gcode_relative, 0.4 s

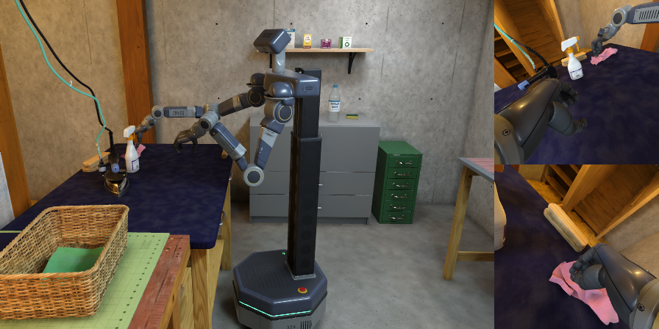R 752 -321 923, 12 0 -99, 99 2 12, 0, tips 15 43 124, 22 53 126, 4 50 125, -13 51 122, -28 53 109. L 475 55 1011, -4 -45 -89, -91 39 -16, 40, tips 15 -19 124, 21 -75 125, 4 -75 125, -13 -75 122, -27 -77 110. Base. Camera 516 1797 1511, -17 -93 -32, -98 18 0

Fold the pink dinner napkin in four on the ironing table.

T1 G91 G1 X23.8 Y3.7 Z-4.8 A0.0 B-7.4 C-2.7 S22.8
T1 M100 (thumb) -0.5 -18.5 0.4
T1 M100 (index) -0.6 17.2 0.0
T1 M100 (middle) 0.0 17.0 0.3
T1 M100 (ring) 0.0 14.1 -0.5
T1 M100 (little) 0.0 13.2 0.0
T2 G91 G1 X0.0 Y0.0 Z0.0 A0.0 B0.0 C0.0 S40.4
